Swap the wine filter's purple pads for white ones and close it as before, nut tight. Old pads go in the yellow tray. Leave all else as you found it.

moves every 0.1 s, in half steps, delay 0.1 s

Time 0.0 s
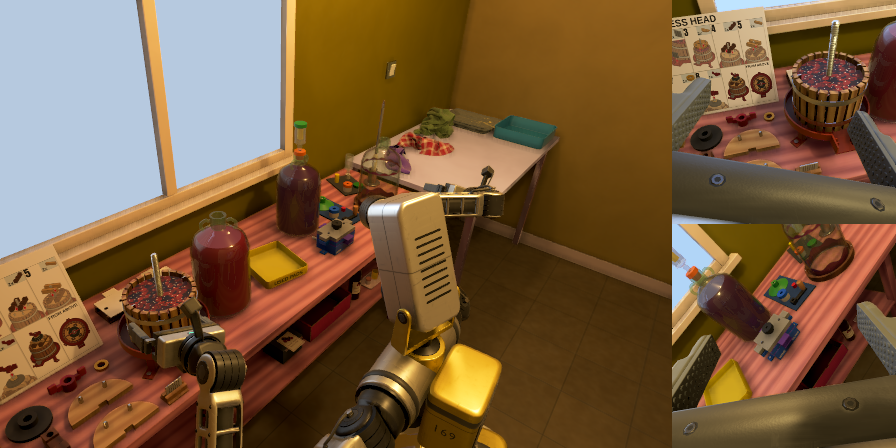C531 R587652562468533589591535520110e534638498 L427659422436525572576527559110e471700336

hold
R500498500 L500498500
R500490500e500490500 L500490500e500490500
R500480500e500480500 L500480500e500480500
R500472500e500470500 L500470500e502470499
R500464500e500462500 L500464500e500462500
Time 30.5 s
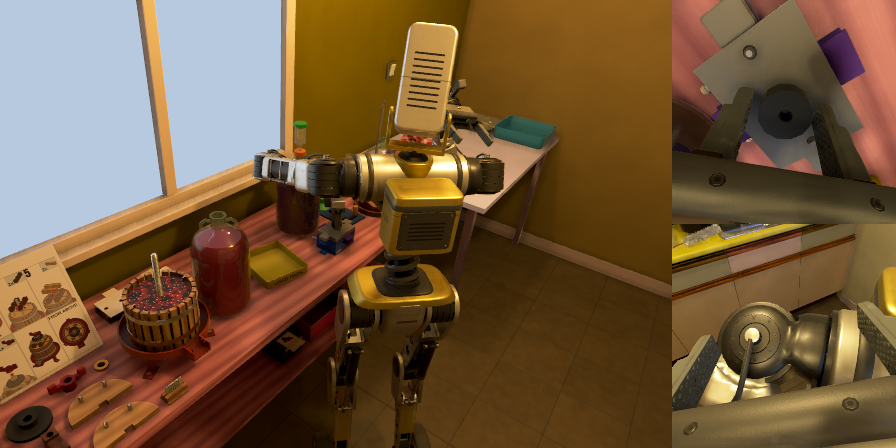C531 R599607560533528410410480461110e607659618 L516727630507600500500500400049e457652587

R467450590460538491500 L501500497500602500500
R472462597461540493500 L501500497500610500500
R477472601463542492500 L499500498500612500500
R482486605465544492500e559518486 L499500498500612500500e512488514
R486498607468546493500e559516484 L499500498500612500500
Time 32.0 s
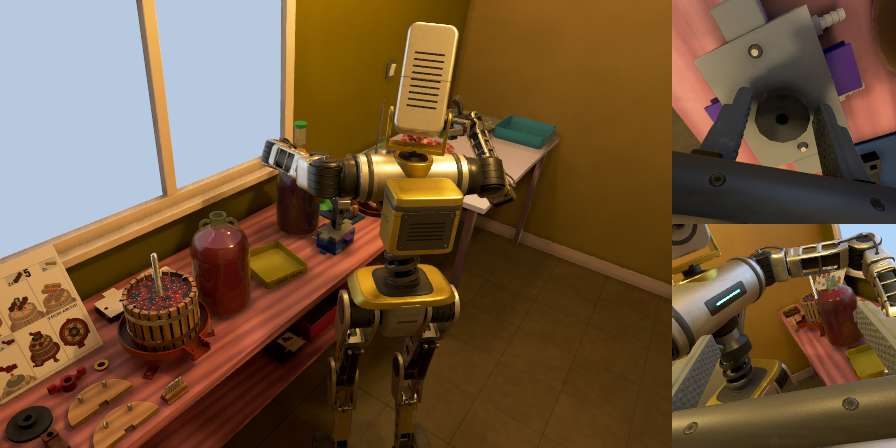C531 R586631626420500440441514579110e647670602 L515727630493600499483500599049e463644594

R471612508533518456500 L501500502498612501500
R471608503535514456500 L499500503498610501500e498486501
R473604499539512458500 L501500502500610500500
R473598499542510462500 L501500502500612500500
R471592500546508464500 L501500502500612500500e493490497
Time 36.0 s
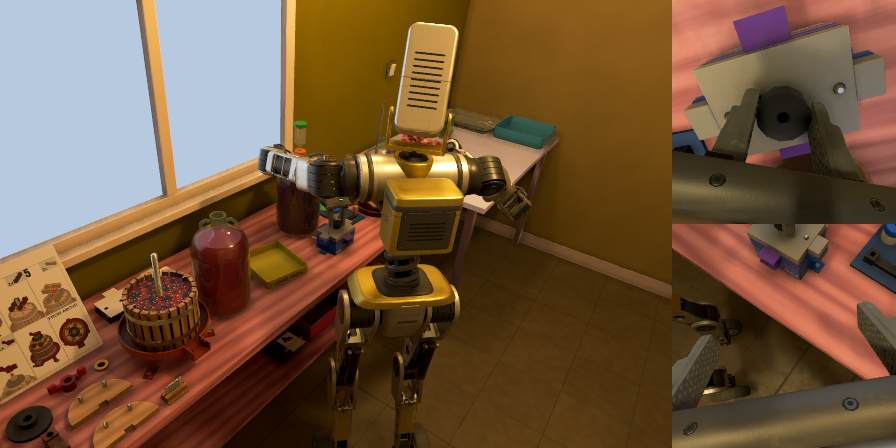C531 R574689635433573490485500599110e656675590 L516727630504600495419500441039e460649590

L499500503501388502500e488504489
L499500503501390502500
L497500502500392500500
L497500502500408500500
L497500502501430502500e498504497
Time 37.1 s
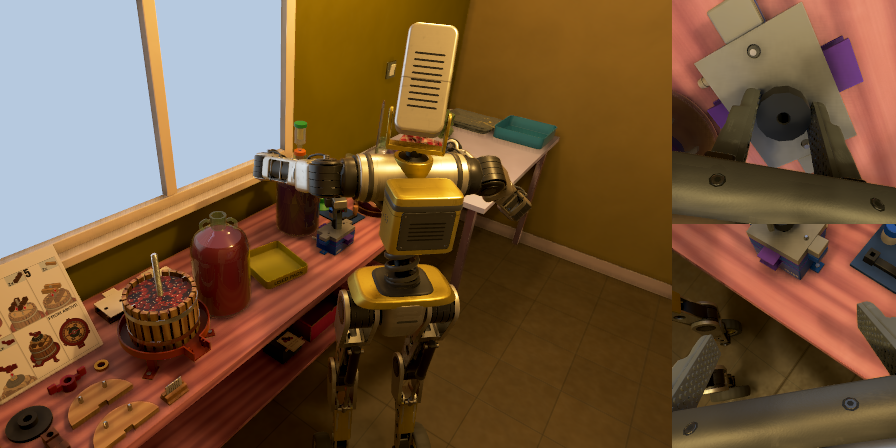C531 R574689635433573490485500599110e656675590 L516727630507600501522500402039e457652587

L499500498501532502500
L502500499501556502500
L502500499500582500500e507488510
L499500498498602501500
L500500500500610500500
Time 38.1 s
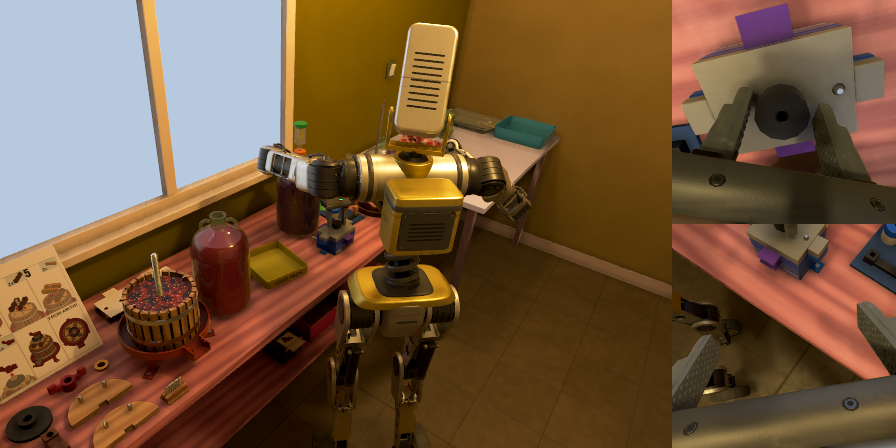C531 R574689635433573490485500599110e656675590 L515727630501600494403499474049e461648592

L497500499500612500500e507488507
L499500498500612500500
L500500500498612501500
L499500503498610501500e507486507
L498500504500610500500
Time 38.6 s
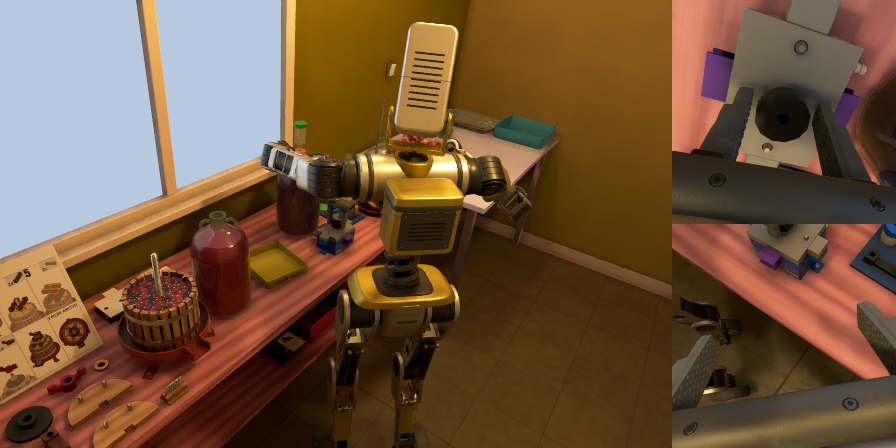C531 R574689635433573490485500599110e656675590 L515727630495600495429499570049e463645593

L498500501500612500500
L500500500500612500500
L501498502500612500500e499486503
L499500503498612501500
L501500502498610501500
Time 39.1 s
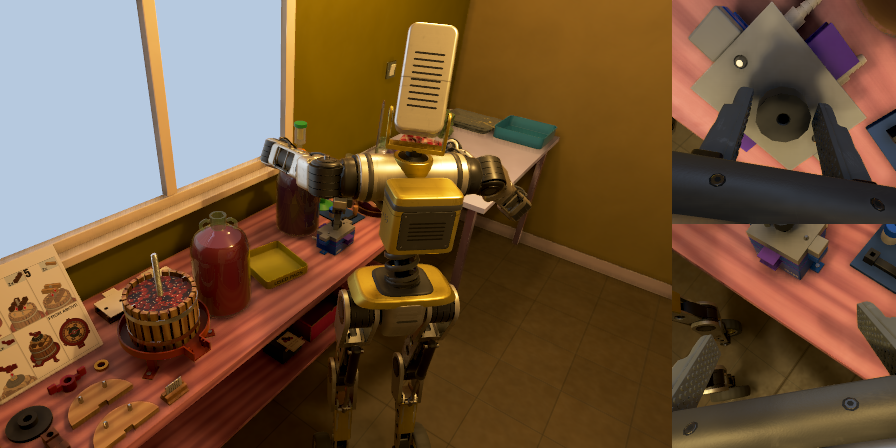C531 R574689635433573490485500599110e656675590 L515727630493600502515499599049e463643594

L501500502500610500500e494486499
L501500502500612500500
L501500502500612500500
L501500502498610501500
L502500499498610501500e497488499
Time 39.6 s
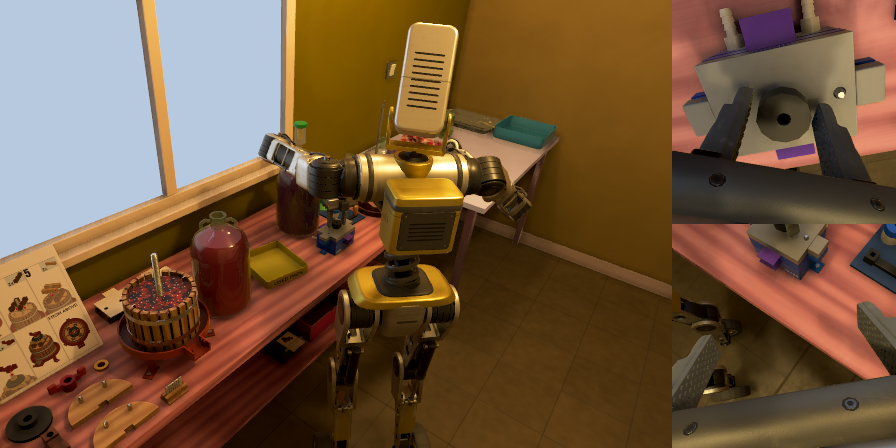C531 R574689635433573490485500599110e656675590 L515727631497600507593500538049e462640593

L502500499499608498500
L502500499500592500500
L500500500500570500500
L503500501500540500500
L500500500500514500500
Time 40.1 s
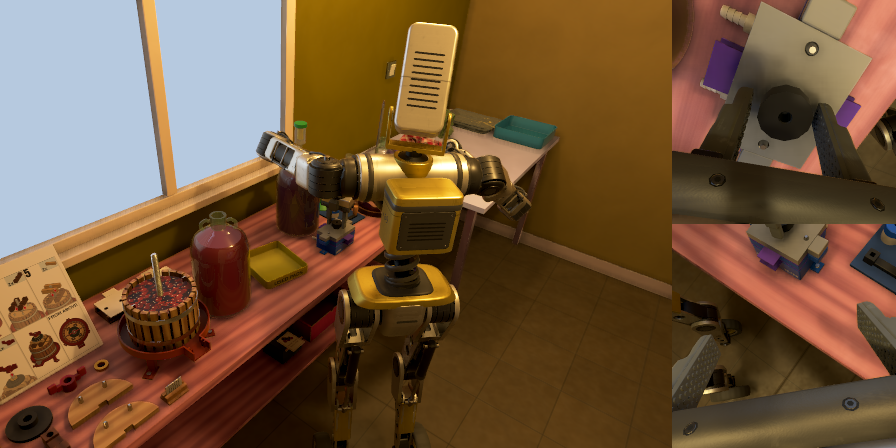C531 R574689635433573490485500599110e656675590 L515727631503600506586500449049e460638593

L500500500
hold
L500500500500498500460
L500500500500498500460
L500500500500492500460
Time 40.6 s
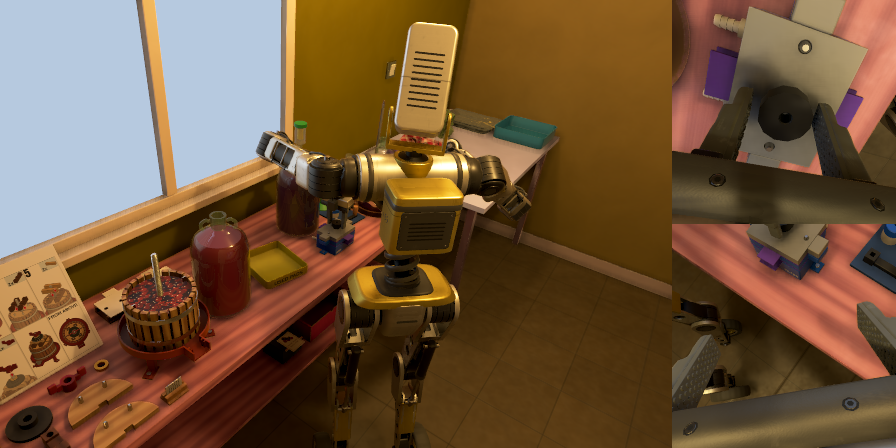C531 R574689635433573490485500599110e656675590 L516727630503600506585500447038e460638593

L498500501500470500490e505496504
L497500502500444500490
L497500502500418500490
L496500501500398500500
L496500501500390500500e508508504
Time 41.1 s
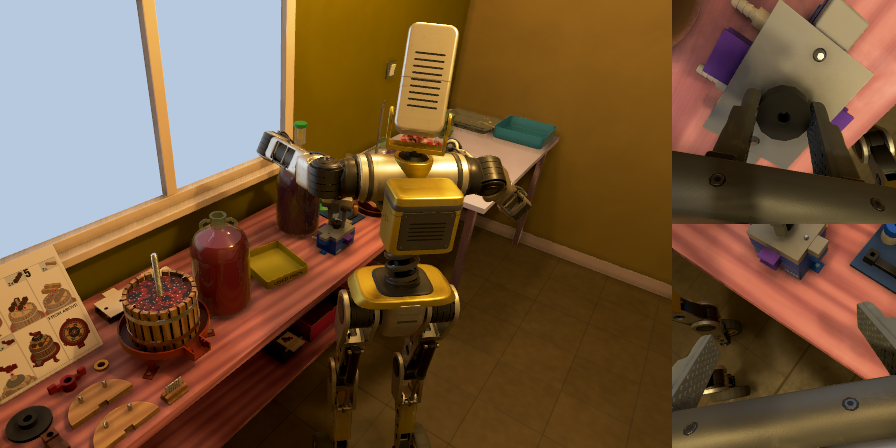C531 R574689635433573490485500599110e656675590 L516727630501600507600500493038e461639593

L496500501500388500500
L496500501500386500500
L496500501500386500500e507510503
L497500499500388500500
L497500499500388500500
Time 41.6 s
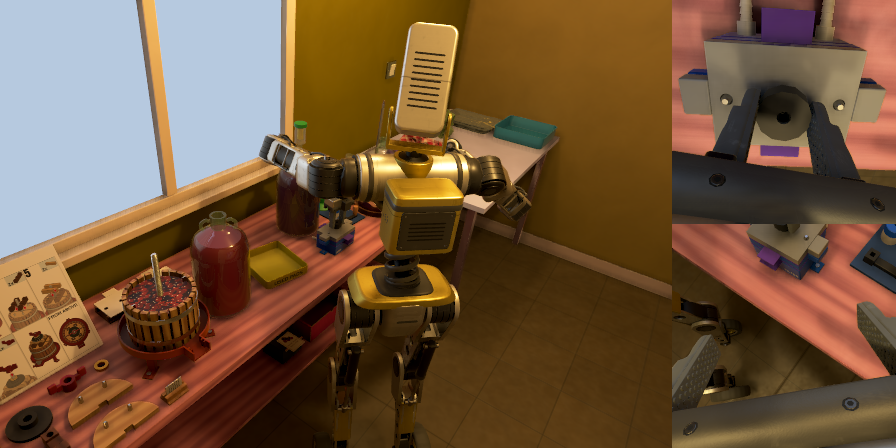C531 R574689635433573490485500599110e656674590 L515727630495600504557500582038e463642594

L497500499501388502500e507510503
L497500499501388502500
L497500499500388500500
L499500498500388500500e498510497
L499500498501388502500
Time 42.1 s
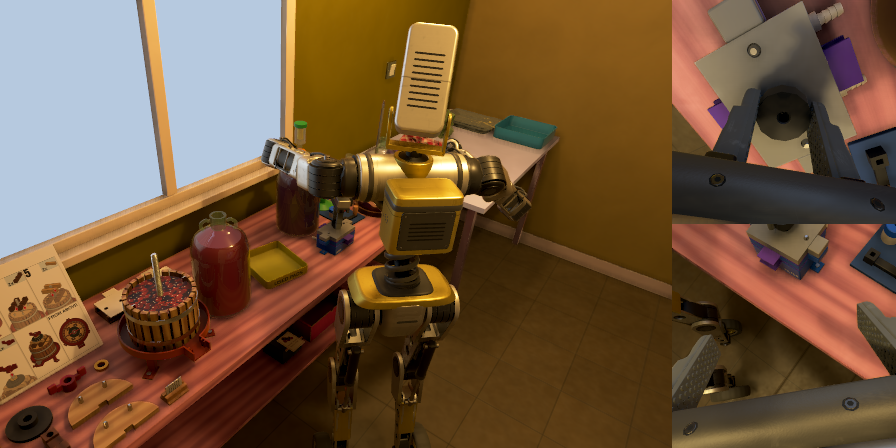C531 R574689635433573490485500599110e656675590 L515727630494600498468500595038e463644594

L499500498500388500500
L499500498500388500500e494506495
L500500500501388502500
L500500500500388500500
L500500500500388500500
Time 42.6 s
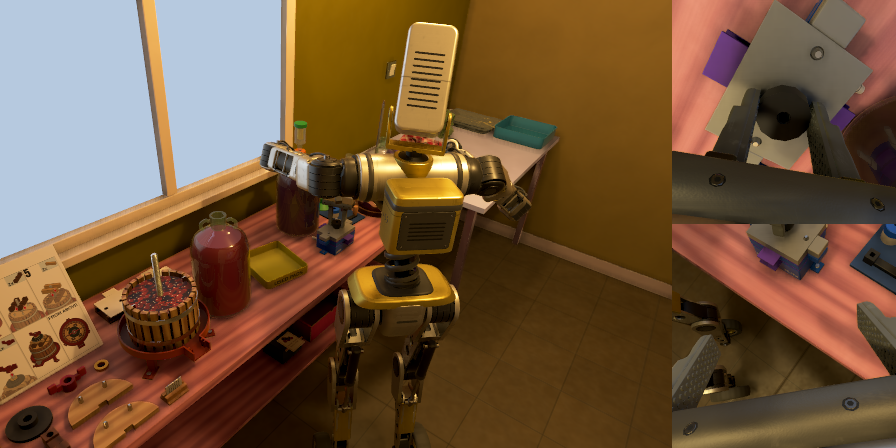C531 R574689635433573490485500599110e656675590 L515727630500600493400500510038e462647592

L500500500501388502500e490504492
L500500500500388500500
L500500500500388500500
L499498503498388501500e489504491
L499498503500390500500
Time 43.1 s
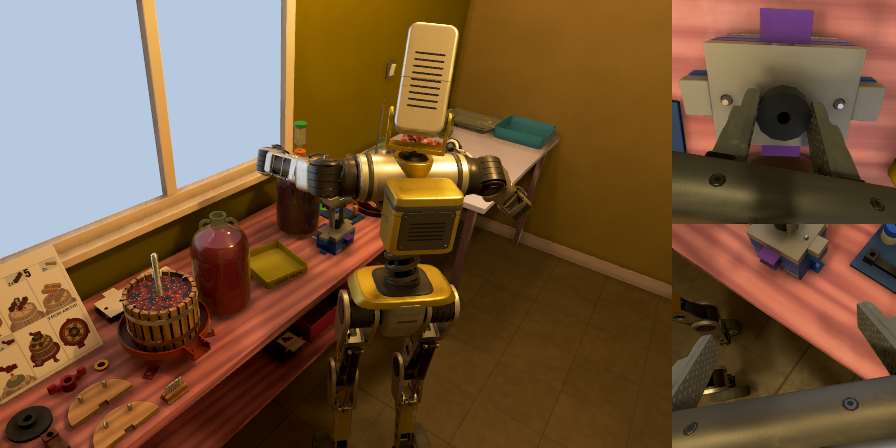C531 R574689635433573490485500599110e656675590 L516727630506600496442500419038e459650589

L499498503500392500500
L498498501500408500500
L498498501500430500500
L498498501498460501500
Le501496502
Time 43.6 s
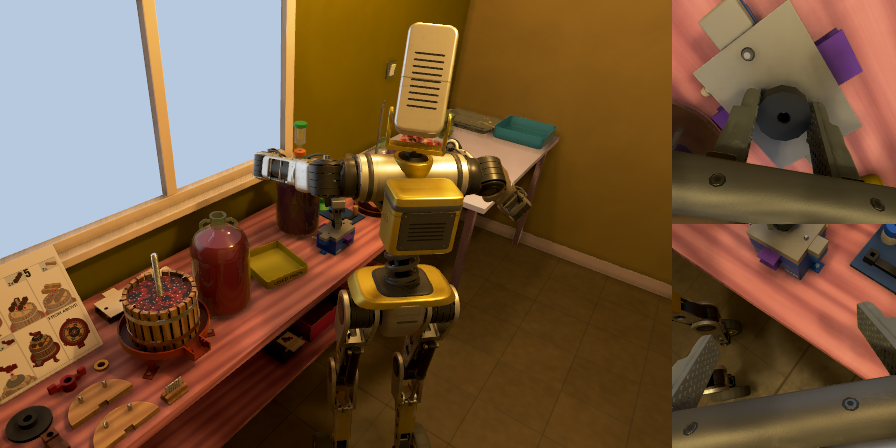C531 R574689635433573490485500599110e656675590 L516727630507600501519500402038e457652587

L498498501500498500500
hold
L498498501500502500511
hold
L498498501500510500500
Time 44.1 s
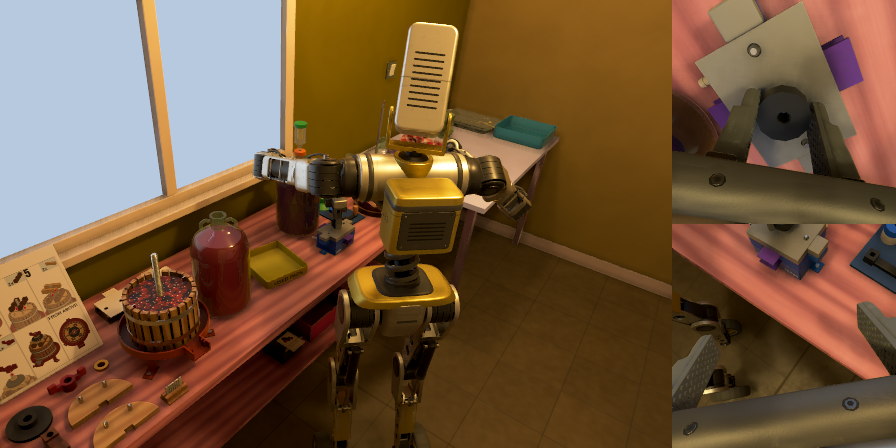C531 R574689635433573490485500599110e656675590 L516727630507600502522500402040e457651587

L502498499500532500500
L502500499498556501500
L501500497498582501500e507488510
L501500497500600500500
L501500497500610500500
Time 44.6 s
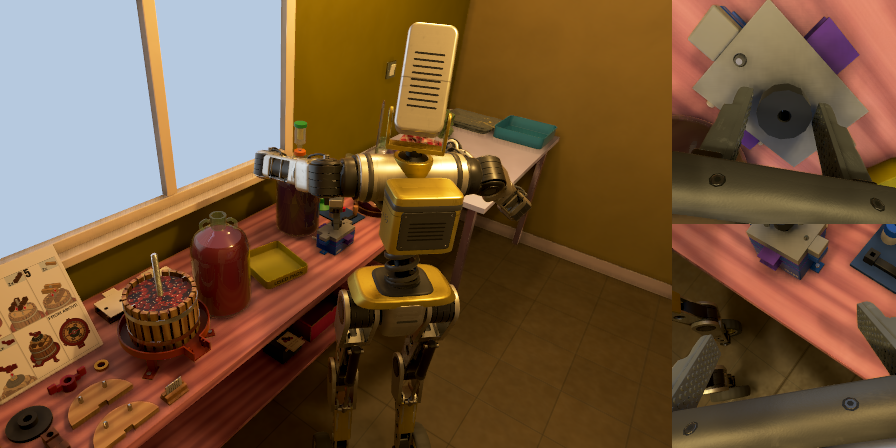C531 R574689635433573490485500599110e656675590 L516727630506600498473500404049e458650589

L499500498500612500500e513490513
L497500499500612500500
L499500498500612500500
L499500498500612500500
L498500501500610500500e513488513
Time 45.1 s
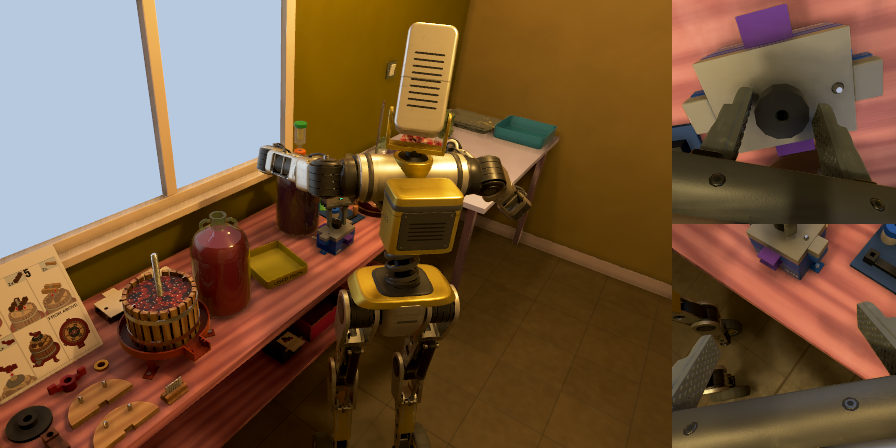C531 R574689635433573490485500599110e656675590 L515727630502600494407500465049e460648591

L498500501498610501500
L498500501500612500500
L498500501500612500500
L498500501500612500500e503486505
L498500501500612500500
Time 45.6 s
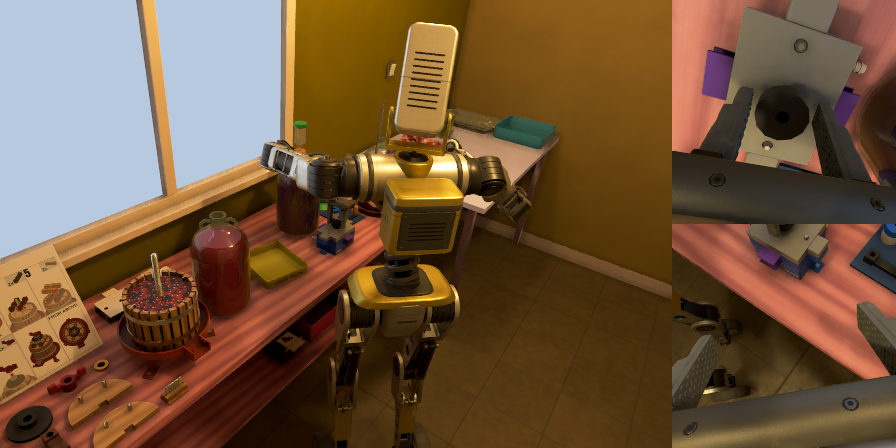C531 R574689635433573490485500599110e656675590 L515727630495600495429500570049e463645593

L498500501498610501500
L499500503498610501500e502488503
L501500502500612500500
L501500502500612500500
L501500502500610500500e494486499
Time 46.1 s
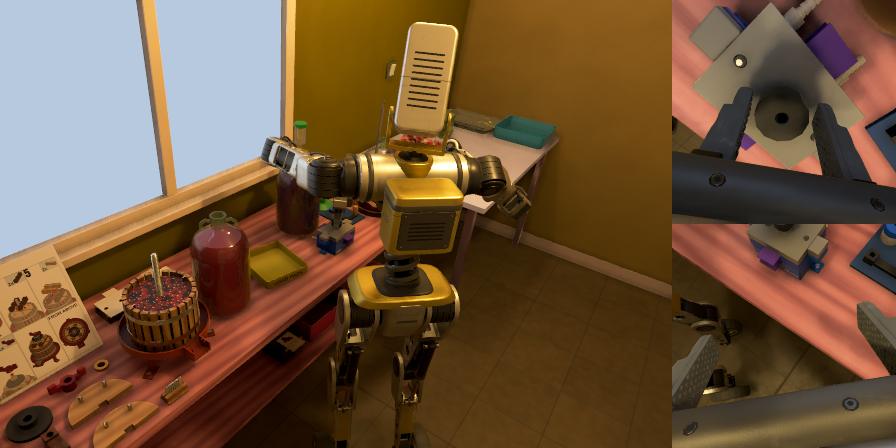C531 R574689635433573490485500599110e656675590 L515727630493600502525500597049e463642594

L501500502500610500500
L500500500500612500500
L501500502500612500500e493488497
L501500502498612501500
L503500501498612501500
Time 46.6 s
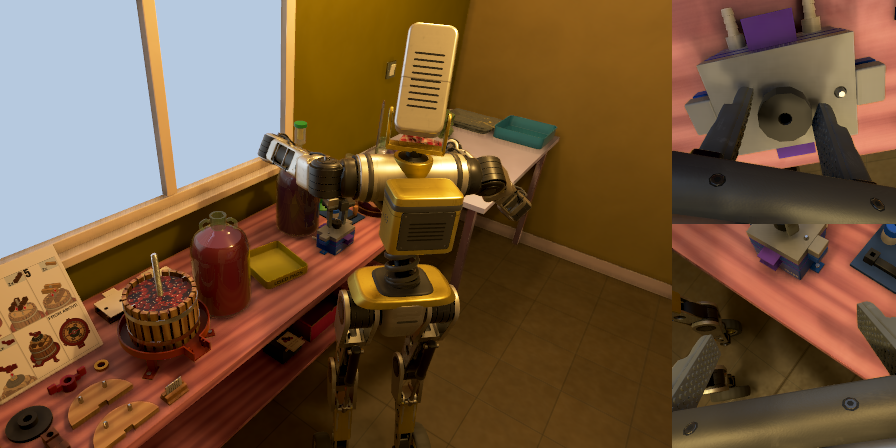C531 R574689635433573490485500599110e656675590 L515727631498600507596500528049e461639593

L502502499500608500500
L502500499500592500500e497490499
L500500500500570500500
L501500502500538500500
hold
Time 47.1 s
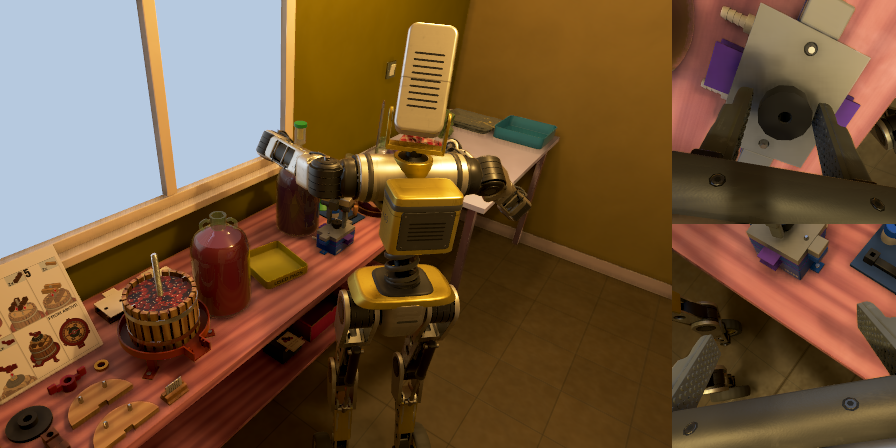C531 R574689635433573490485500599110e656675590 L516727631503600506588501452049e461637593

L500500500499502498500
hold
hold
L500500500500496500460
L499500498500490500460
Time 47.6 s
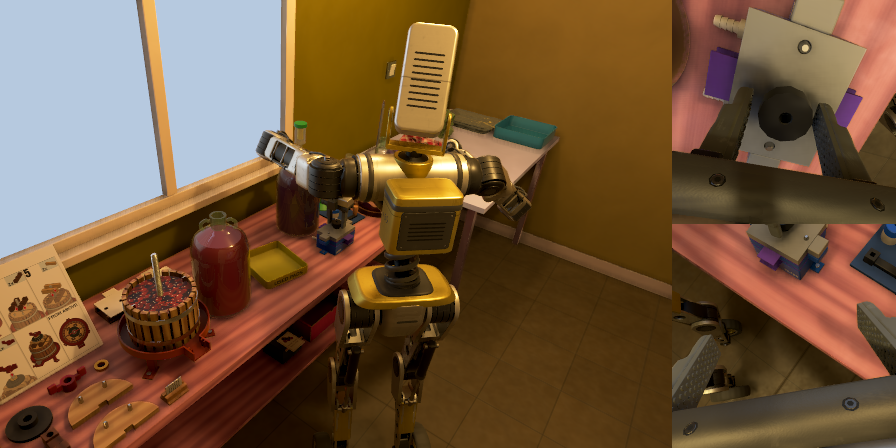C531 R574689635433573490485500599110e656675590 L515727631504600506585500447049e460638593

L499500498500470500460
L496500501501446502490
L496500501501420502490e504504502
L496500501498402501490
L496500501498392501500e508506504
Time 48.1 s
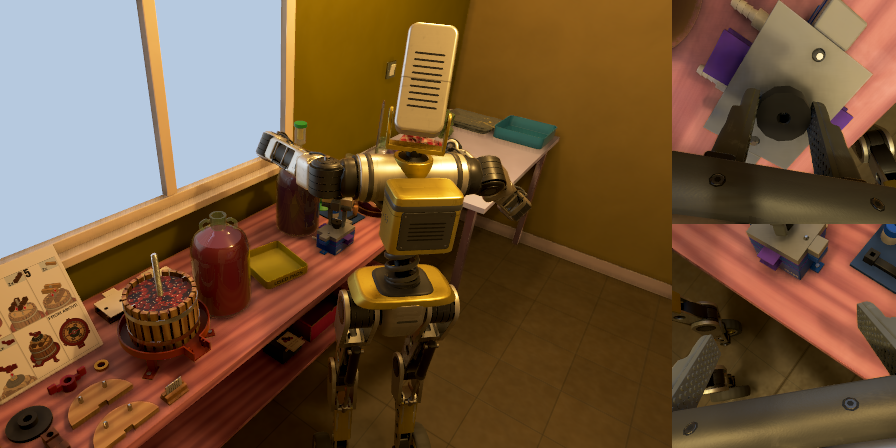C531 R574689635433573490485500599110e656675590 L516727631501600507600500492039e461639593

L497500499501390502500
L497500499501392502500
L497500499500392500500e508508504
L496500498500392500500
L497500499498392501500
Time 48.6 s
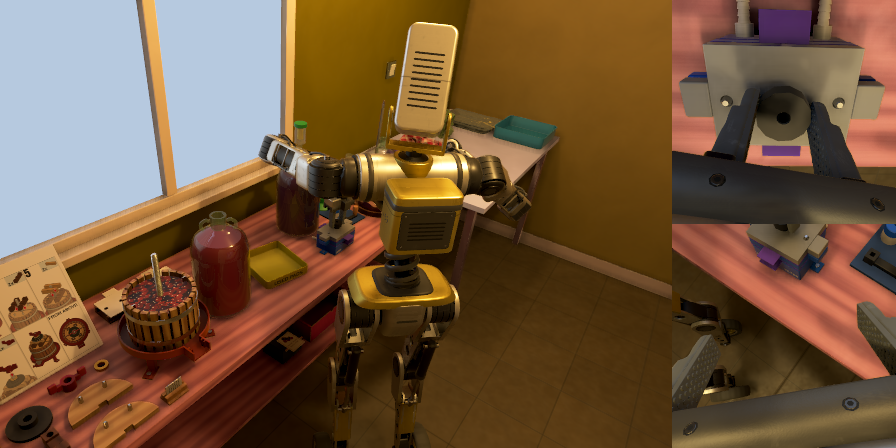C531 R574689635433573490485500599110e656675590 L515727630495600504560500580039e463641594

L499500498498392501500e506512501
L499500498500392500500
L499500498500392500500e503506501
L499500498500392500500
L499500498500392500500
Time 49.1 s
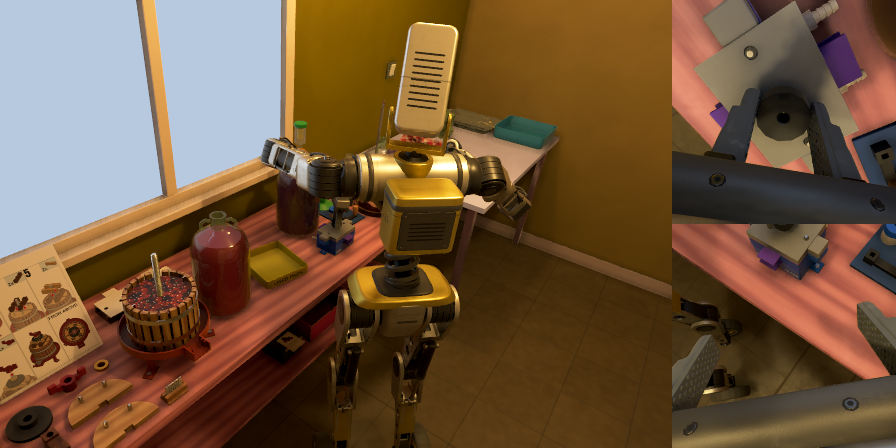C531 R574689635433573490485500599110e656675590 L515727630494600498465500594039e463644594

L499500498500392500500
L500500500500392500500e494506495
L500500500500392500500
L500500500500392500500
L500500500500392500500e490506492
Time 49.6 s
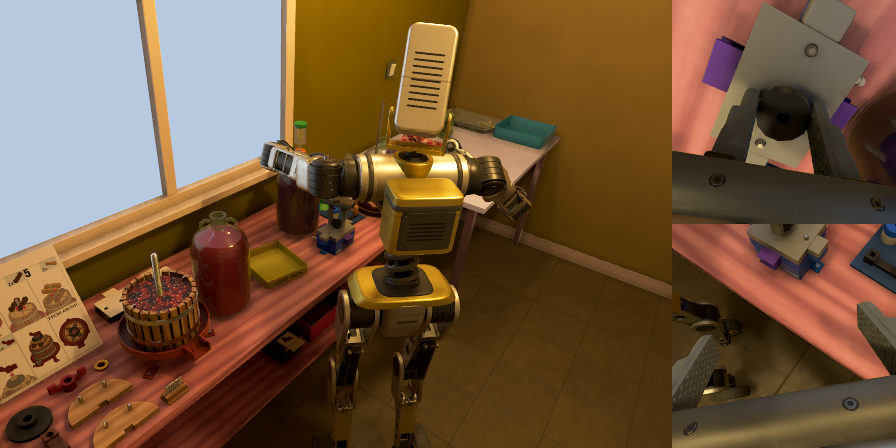C531 R574689635433573490485500599110e656675590 L515727629499600493402500520039e462647592

L500500500500392500500
L500500500500392500500
L501498502500392500500
L499498503500392500500e489502491
L499496503500392500500
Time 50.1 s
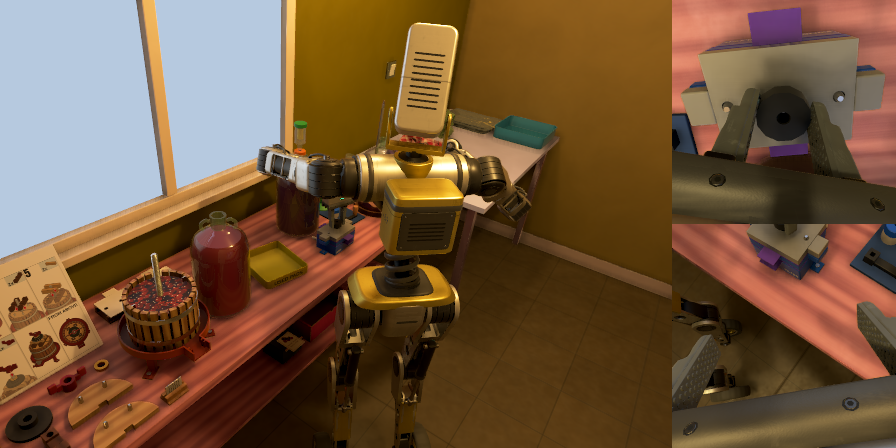C531 R574689635433573490485500599110e656675590 L516727630505600495431500428039e459649590

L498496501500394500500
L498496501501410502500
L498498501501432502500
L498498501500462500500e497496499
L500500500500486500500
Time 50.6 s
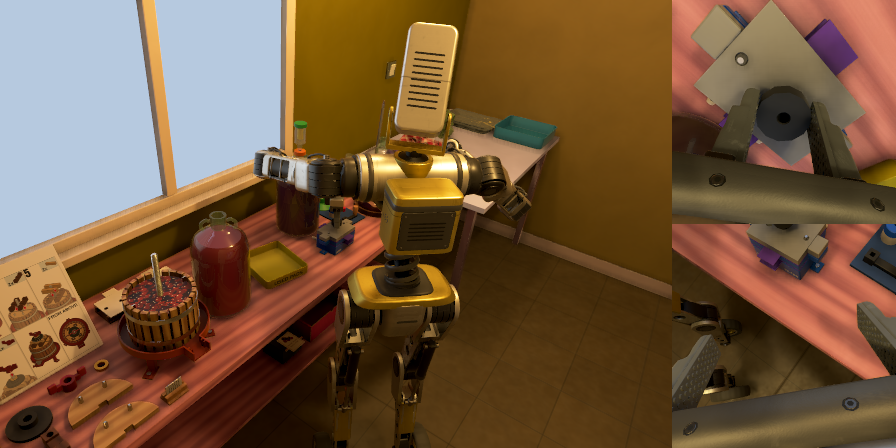C531 R574689635433573490485500599110e656675590 L516726630507600500503500400039e457650588

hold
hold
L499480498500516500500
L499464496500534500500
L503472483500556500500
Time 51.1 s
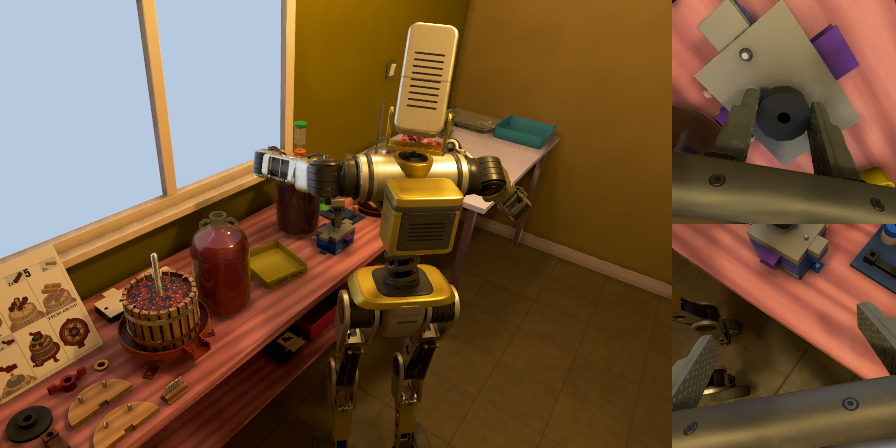C531 R574689635433573490485500599110e656675590 L516723630506600500498500400039e456648588

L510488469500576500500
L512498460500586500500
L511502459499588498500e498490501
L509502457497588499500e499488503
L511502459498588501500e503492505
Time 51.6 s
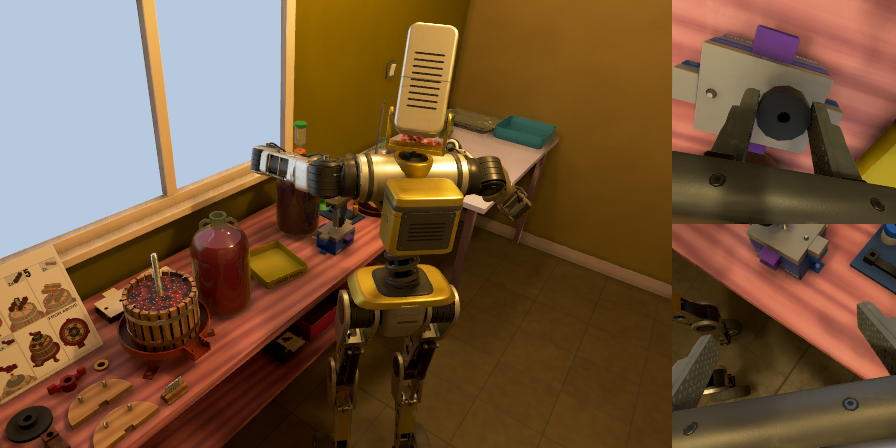C531 R574689635433573490485500599110e656675590 L518721621505600496432500427039e456646588

L511502459500588500500e502494503
R496500501500498500500 L509502460500588500500e503490505
R481506501501492497500 L509502460500588500500
R462514502503484493500 L509504460498588501500
R436526503506472491500 L508508463498588501500
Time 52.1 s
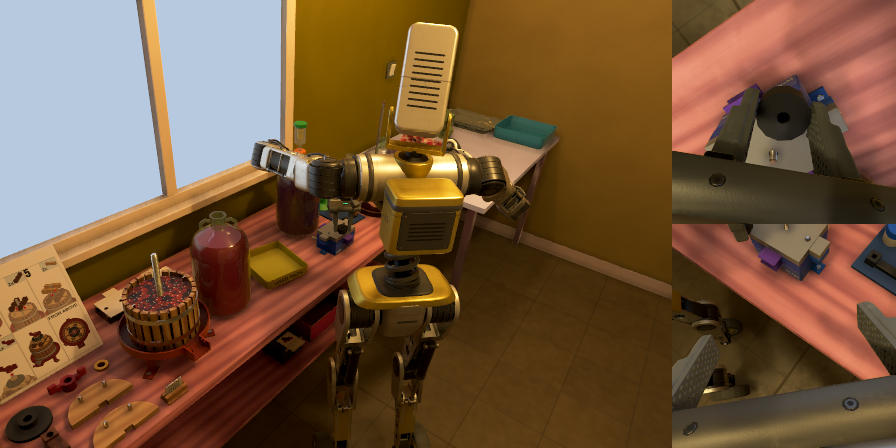C531 R571690635434574488481499598110e652675593 L521721610500600493400500501039e457644589

R417534503508464487500 L506512467499590498500
R410540503508462487500 L506522474499590498500e511498509
R411544505508462487500 L505532479500588500500e519500514
R416552505508464487500 L504538485500588500500e518504512
R419558505508466487500 L502542489500588500500e520508511
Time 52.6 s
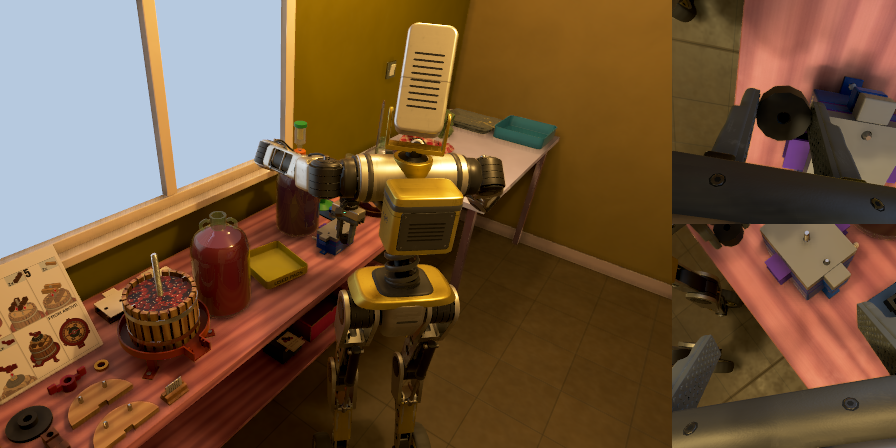C531 R549700636450582473449497586110e627675607 L522727602494600495433500575039e461644592

R421562506508468490500 L500546490500588500500e518510509
R424566506506470491500 L503546491500588500500e520508511
R427568507508472490500 L502548492500586500500
R430566507508474490500 L503548493500578500500
R446552506505480494500 L502544496499560498500
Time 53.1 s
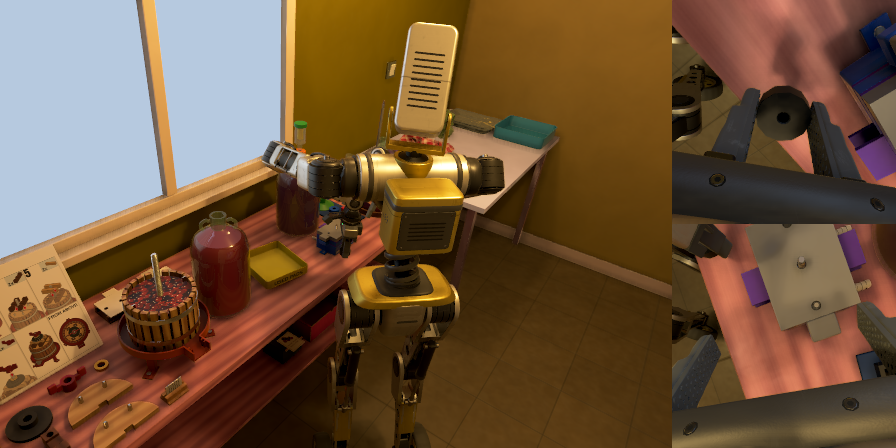C531 R528718638468588466426499567110e599670611 L523740600492600501509500600039e466648594

R463540503505486497500 L501538497500540500500
R482522502503494498500 L500522500500520500500
hold
L498500501500500500500
hold
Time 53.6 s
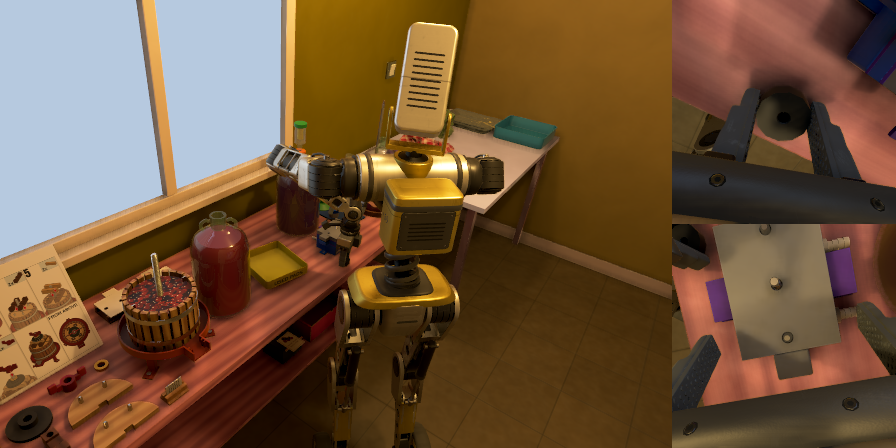C531 R522725638474590465420500560110e590668610 L523746599493600502534500594039e468650595

R500504500 L500500500500500500519
R499512498
R497524495 L500498500
R495536493 L500486500
R497542495 L502468499
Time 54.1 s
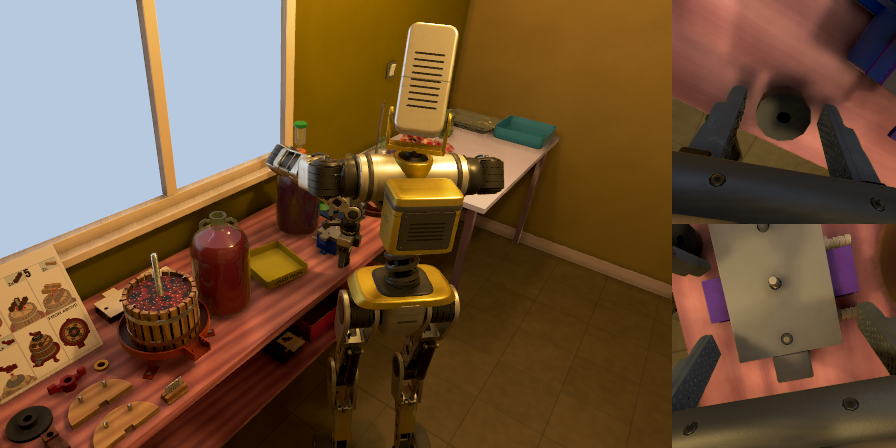C531 R521728638474590466420500561110e589669609 L523746599493600502534500594058e468650595

R498538497 L503450498503504505500
R499528498498500501460 L508440494504506509500
R500516500500500500460 L510448490505508514500e525466519
R501504502500500500460 L509464492505508514500e532476519
R500500500500500500490 L507484495e522490511
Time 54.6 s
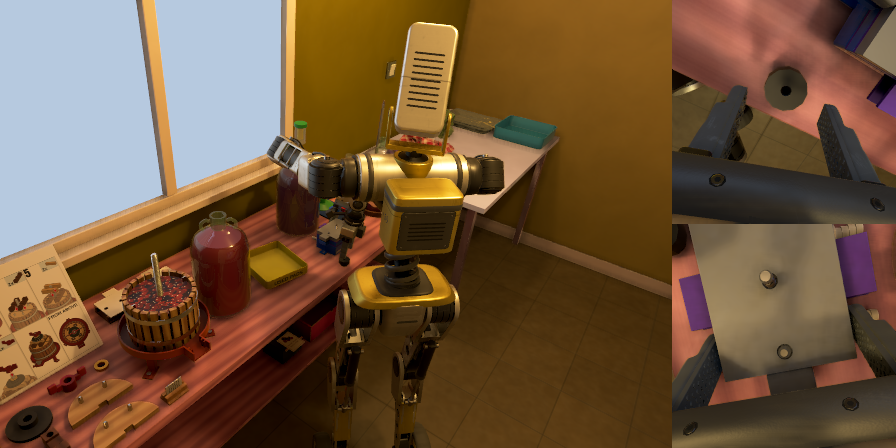C531 R521736637474590465420500561089e585669607 L524733598486599506538500592058e471641598

R500500500500500500490 L502496499
R500500500500500500490 L500500500500500500500
hold
hold
L500500500
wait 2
R500482500 L505498507505504507500
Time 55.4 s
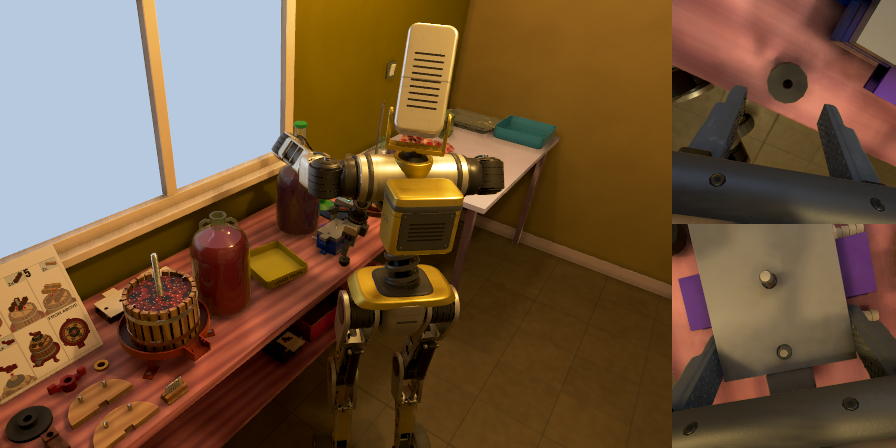C531 R521736637474590465420500561090e585670607 L525732597484598507539500592058e472641599

R500462500 L510494515507510514500
R501444502 L518492526514516524500
R501436502 L520490537519520531500
R500440500 L521490544519520535500
R500452500 L519490545518520534500
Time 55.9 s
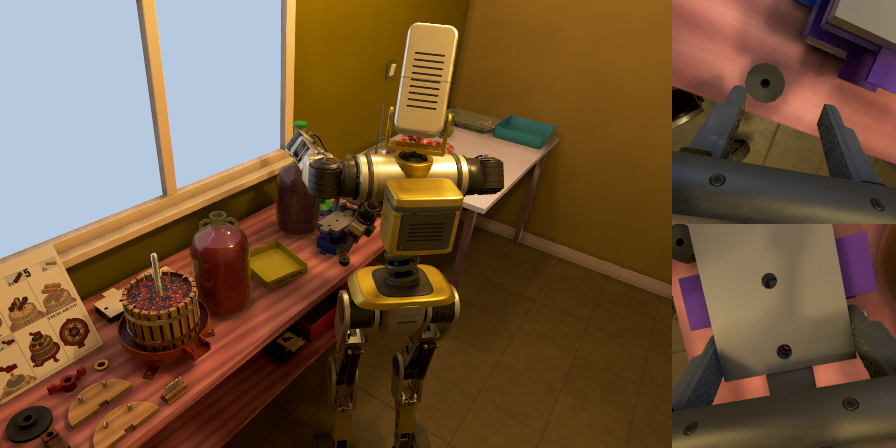C531 R521724637474590465420500561090e591668610 L529730604467592521551499586058e490640604

R500472500 L516494537515518526500
R500490500 L509496528511512516500
L505498514506506508500
L502500503502502503500
R500500500498500501500 L500500500
